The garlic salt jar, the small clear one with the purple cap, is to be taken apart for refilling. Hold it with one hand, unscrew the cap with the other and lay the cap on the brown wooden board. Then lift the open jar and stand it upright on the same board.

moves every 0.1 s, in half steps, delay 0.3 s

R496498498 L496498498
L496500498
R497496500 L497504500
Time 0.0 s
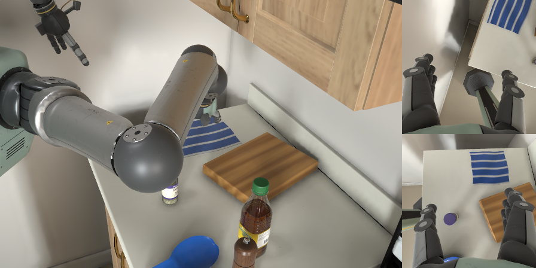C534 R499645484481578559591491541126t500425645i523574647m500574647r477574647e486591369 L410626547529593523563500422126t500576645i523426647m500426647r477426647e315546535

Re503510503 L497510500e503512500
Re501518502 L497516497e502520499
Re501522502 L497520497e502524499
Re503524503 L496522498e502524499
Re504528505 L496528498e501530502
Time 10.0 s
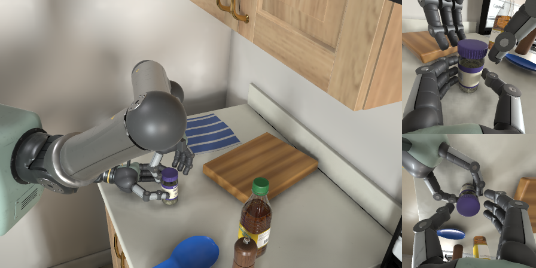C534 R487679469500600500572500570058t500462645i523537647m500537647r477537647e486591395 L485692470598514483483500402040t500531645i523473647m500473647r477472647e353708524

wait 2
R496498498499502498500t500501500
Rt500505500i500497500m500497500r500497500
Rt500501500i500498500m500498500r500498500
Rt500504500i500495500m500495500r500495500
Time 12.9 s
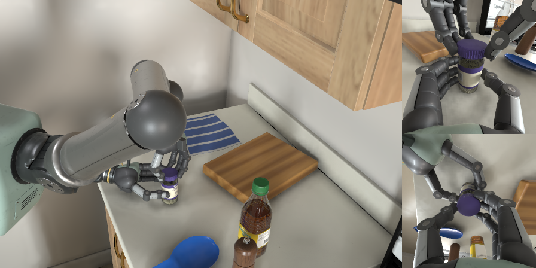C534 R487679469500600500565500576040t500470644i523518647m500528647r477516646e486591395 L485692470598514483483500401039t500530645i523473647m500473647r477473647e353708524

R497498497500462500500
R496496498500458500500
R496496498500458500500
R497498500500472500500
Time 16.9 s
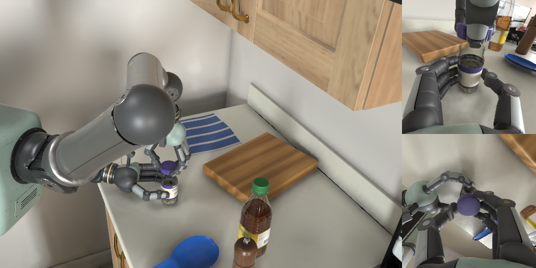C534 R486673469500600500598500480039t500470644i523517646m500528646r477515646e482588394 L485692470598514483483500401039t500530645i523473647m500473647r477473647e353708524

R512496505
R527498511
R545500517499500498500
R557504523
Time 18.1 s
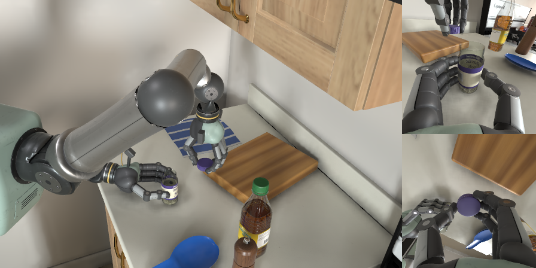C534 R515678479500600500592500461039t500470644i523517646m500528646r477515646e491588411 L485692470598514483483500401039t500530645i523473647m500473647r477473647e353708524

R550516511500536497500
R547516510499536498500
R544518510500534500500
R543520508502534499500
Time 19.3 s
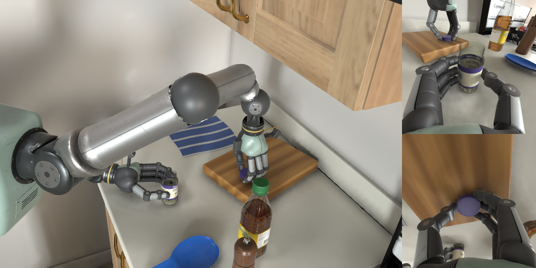C534 R543692485500600500551500414039t500471644i523517646m500528646r477515646e501597425 L485692470598514483483500401039t500530645i523473647m500473647r477473647e353708524

Rt500512497i500494498m500493498r500494498
Rt500500501i500499500m500499500r500499500
Rt500499500i500501500m500501500r500501500
hold
Rt500500499i500501500m500501500r500501500
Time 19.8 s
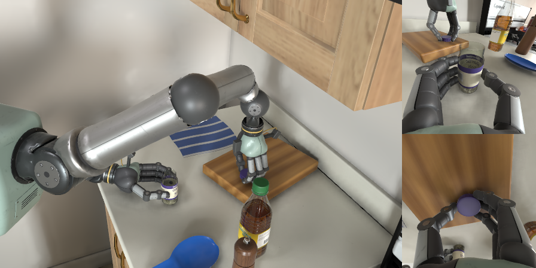C534 R543691485501600500551500414041t500470645i523517647m500528646r477516646e501597425 L485692470598514483483500401039t500530645i523473647m500473647r477473647e353708524

Rt500499500m500501500r500501500
Rt500495500i500505500m500505500r500506500
Rt500490500i500514499m500508500r500514500
Rt500488500i500517499r500517500
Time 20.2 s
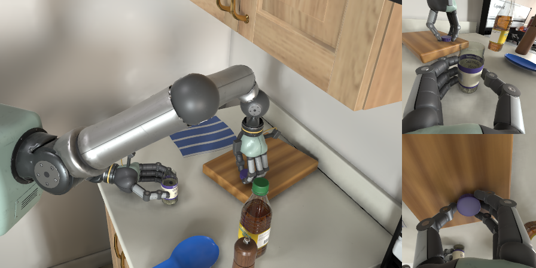C534 R543691485501600500551500414044t500468645i523519647m500530647r477517646e501597425 L485692470598514483483500401039t500530645i523473647m500473647r477473647e353708524

Rt500488500i500515499r500521499
Rt500491500i500507500r500518499
R499498498500500500500i500502501r500514499
Rt500503500m500498500r500500501
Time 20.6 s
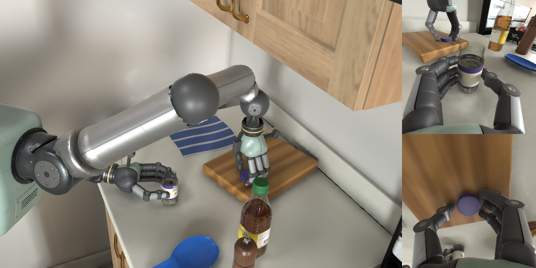C534 R543692485501600500551500414060t500459645i523534646m500537647r477532646e501597425 L485692470598514483483500401039t500530645i523473647m500473647r477473647e353708524

hold
Rt500505500i500499500
Rt500505500r500495500
Rt500505500r500495500
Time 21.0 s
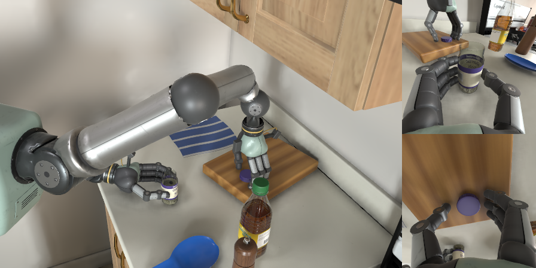C534 R543692485501600500551499414062t500457645i523536647m500536647r477541646e501597425 L485692470598514483483500401039t500530645i523473647m500473647r477473647e353708524

Rt500506500i500497500m500497500r500497500
Rt500511499i500494499m500494499r500495499
Rt500514498i500492499m500492499r500493499
R497488497t500510498i500495499m500495499r500495499
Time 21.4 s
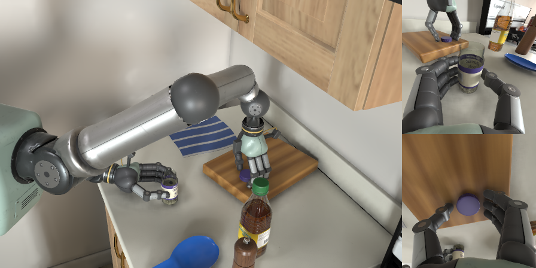C534 R543692485501600500551499414056t500461645i523535647m500535647r477536647e501597425 L485692470598514483483500401039t500530645i523473647m500473647r477473647e353708524

R496472495t500499500i500503500m500503500r500501500
R494462492502506493500t500494501i500506501m500504501r500503501
R491468489506514482500t500489502i500510501m500508501r500508501
R491476486510518474500t500495501i500503500m500502500r500502500
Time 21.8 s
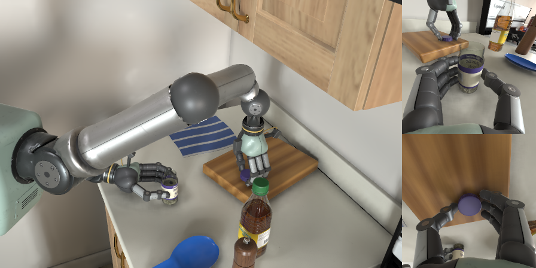C534 R543689485500600500551500414043t500470643i523529646m500531646r477531646e501596425 L485692470598514483483500401039t500530645i523473647m500473647r477473647e353708524

R490478485511520470500t500494500i500504500m500504500r500504500
R490480485513520471500t500498500i500501500m500501500r500501500 L500490500
R490480485512518474500t500495500i500505500m500505500r500505500 L500474503
R489478483514518473500t500497500i500503500m500503500r500502500 L509460508
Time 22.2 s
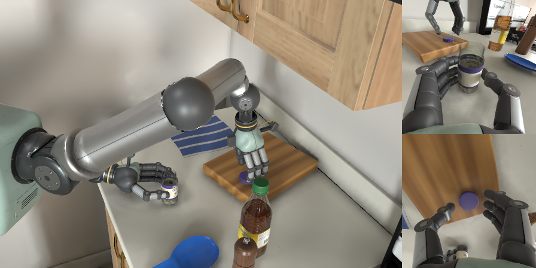C534 R542684482518598505540497408055t500463645i523536646m500536646r477536646e498596413 L485692470598514483483500401039t500530645i523473647m500473647r477473647e353708524

R488476482515518474500t500494500i500505500m500505500r500505500 L521452516500502500500
R488474479515518474500t500497500i500502500m500502500r500502500 L537456529500504500500e537464516
R488472476517518473500t500495500i500505500m500505500r500505500 L553464542500506500500e539456519
R489478480515514480500t500493500i500507500m500507500r500507500 L547476539501506502500e532458517
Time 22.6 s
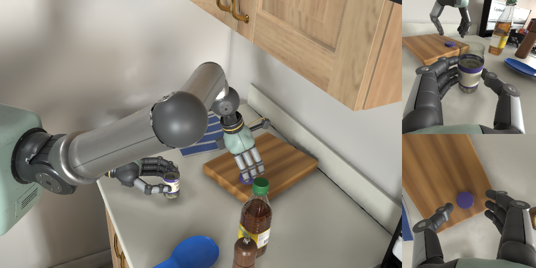C534 R540679479538592512526501404063t500459645i523540647m500540647r477540646e494596402 L488684472597514483482500402039t500530645i523473647m500473647r477473647e357705525

R493488488t500490500i500510500m500510500r500510500 L521490519e517462520
Rt500488500i500511500m500511500r500511500 Le505468525
R496496498500500497500t500499500i500500499m500500499r500501500 L500498503e505470522
R493486488507506489500t500499500i500501500m500501500r500501500 L524494519500502500500e516478507
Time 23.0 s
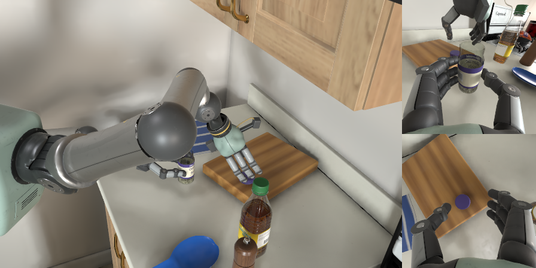C534 R539675476552584516517508402077t500452645i523547647m500547647r477547647e490596394 L497679478597515479479500402039t500530645i523473647m500473647r477473647e363696529

R487472472515512480500t500497500i500502500m500502500r500502500 L551492541500506500500e530474496
R483460460519514476500t500493500i500508500m500508500r500507500 L565494550500508500500e537466495
R480452454519514476500t500492500i500507500m500507500r500507500 L566496552500508500500e542460494
R481456458516512482500i500505500 L562500553500508503500e544458490
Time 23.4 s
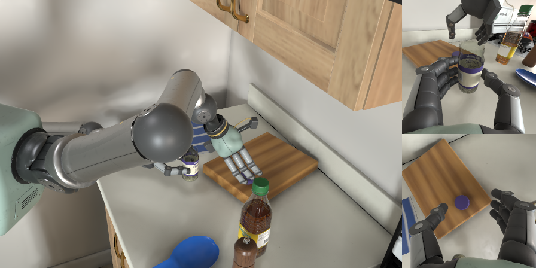C534 R538672473559579517514512402085t500448645i523551647m500551647r477551647e487596390 L503679483596515477477500403039t500530645i523473647m500473647r477473647e366690532

R486464467511508488500 L556502550500506503500e543458486
R492480481 L548508543500506500500e539464484
L537514532500506500500
R496498498 L521516519
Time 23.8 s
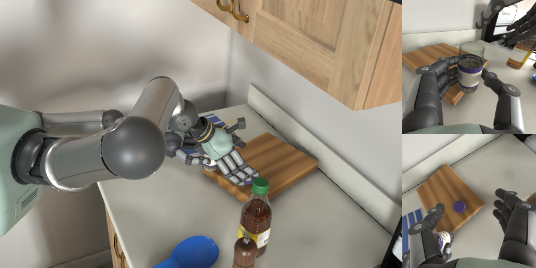C534 R535663464571567521507522403098t500441645i523557647m500557647r477557647e477595379 L517679495594516471471500404039t500530645i523473647m500473647r477473647e375681530

L508516506
L498510501
hold
hold
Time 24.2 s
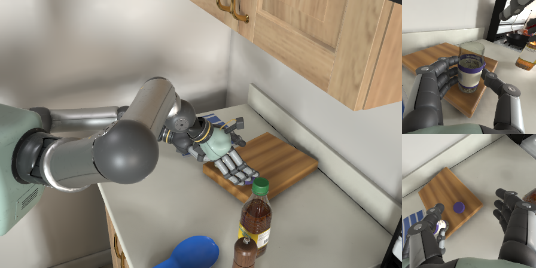C534 R535663464571567521507523403099t500441645i523558647m500557647r477557647e475595378 L523683500594516469468499405039t500530645i523473647m500473647r477473647e379678527

hold
hold
R497498500502500499500
hold
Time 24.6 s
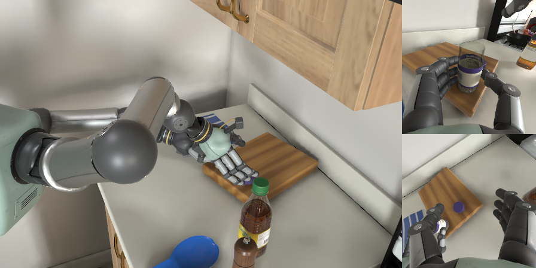C534 R535662464571567521507522403099t500441645i523558647m500557647r477557647e475595378 L523683500594516469468500405039t500530645i523473647m500473647r477473647e379678527

Lt500487497i500506499m500507499r500507499
Lt500501500i500501500m500501500r500501500
Li500499500m500499500r500499500
hold
Lt500500499i500499500m500499500r500499500
Li500499500m500499500r500499500
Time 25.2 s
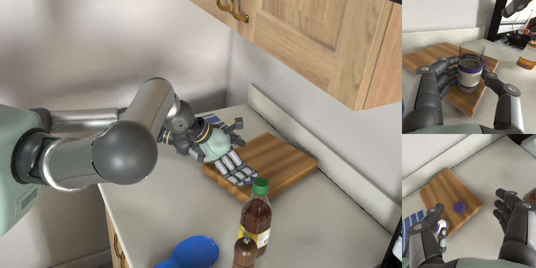C534 R535662464571567521507523403099t500441645i523558647m500557647r477557647e475596378 L523683500594516469469500405043t500532645i523472647m500472647r477471647e379678527

Lt500504500i500495500m500494500r500495500
Lt500506501i500493500m500494500r500494500
Li500494500
Lt500503501
Lt500501500
Lt500499500
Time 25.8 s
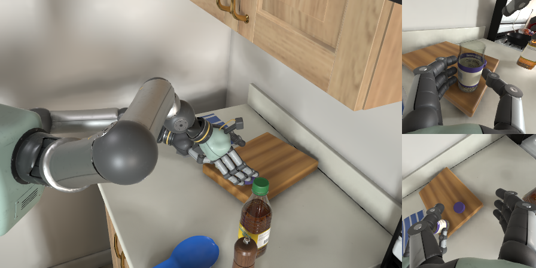C534 R535662464571567521507523403099t500441645i523558647m500557647r477557647e475596378 L523683500594516469469500405051t500536645i523467647m500467647r477467647e379678527

L488496502t500502500i500497500m500496500r500497500
L469494507t500505500i500494500m500494500r500494500
L449490516501500502500t500503500i500497500m500497500r500497500
L432484525503500503500t500505500i500495500m500495500r500495500e450504546
L432476527505500512500t500502500i500498500m500498500r500498500
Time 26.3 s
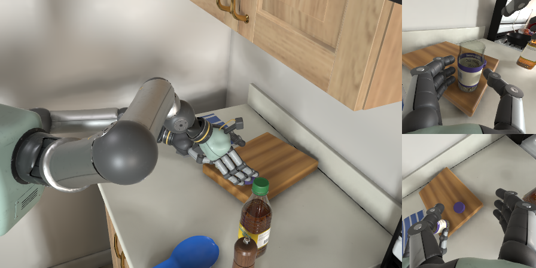C534 R535662464571567521507523403099t500441645i523558647m500557647r477557647e475596378 L522683500594516469469500405056t500538645i523464647m500464647r477464647e377680529

L441470525508502525500t500505500i500495500m500495500r500495500
L452466524511502532500t500503500i500498500m500498500r500498500
L460462527512500534500t500506500i500495500m500495500r500495500e512424521
R499498498 L464460529511500530500t500503500i500498500m500498500r500498500e520432509
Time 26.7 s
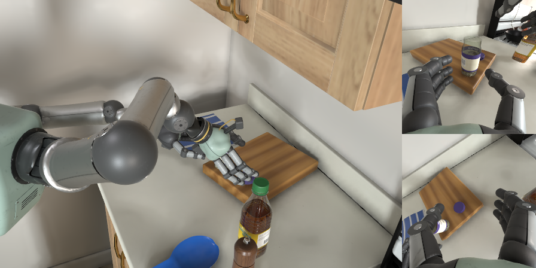C534 R535662464571567521507523403099t500441645i523558647m500557647r477557647e475596378 L508680505592524470469500405064t500542645i523460647m500460647r477460647e367676539

L469462525509500524500t500505500i500495500m500495500r500495500
L478472518506500516500t500507500i500493500m500493500r500493500
L489486509t500510500i500490500m500490500r500490500
Lt500512500i500489500m500489500r500489500
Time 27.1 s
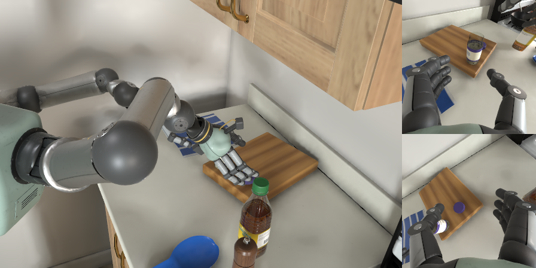C534 R535662464571567521507523403099t500441645i523558647m500557647r477557647e475596378 L500673512584546472469500405072t500546645i523456647m500456647r477456647e369662543

Lt500509499r500492499
hold
hold
Lr500499500
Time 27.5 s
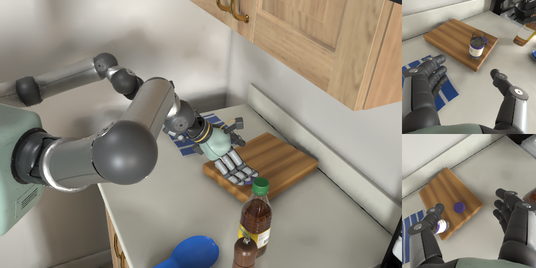C534 R535662464571567521507523403099t500441645i523558647m500557647r477557647e476596378 L498670514582551473469500405093t500556646i523445647m500445647r477445647e370659543

Lt500501500
hold
hold
hold
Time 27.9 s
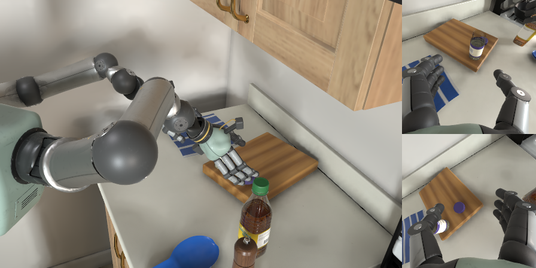C534 R535662464571567521507523403099t500441645i523558647m500557647r477557647e475596378 L498670514582551473469500405098t500559645i523443647m500443647r477442646e370659543

hold
hold
hold
hold
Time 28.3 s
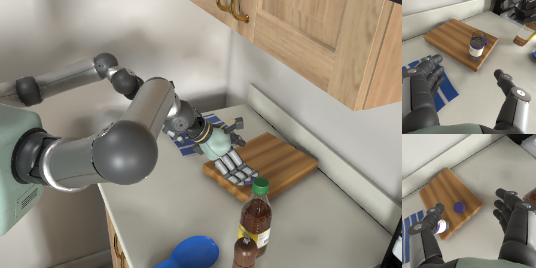C534 R535662464571567521507523403099t500441645i523558647m500557647r477557647e475596378 L498670514582551473469500405099t500560645i523443647m500443647r477442647e370659543

hold
hold
hold
hold
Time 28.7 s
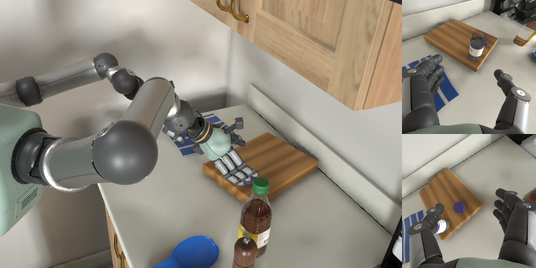C534 R535662464571567521507523403099t500441645i523558647m500557647r477557647e475596378 L498670514582551473469500405099t500560645i523443647m500443647r477442647e370659543

done
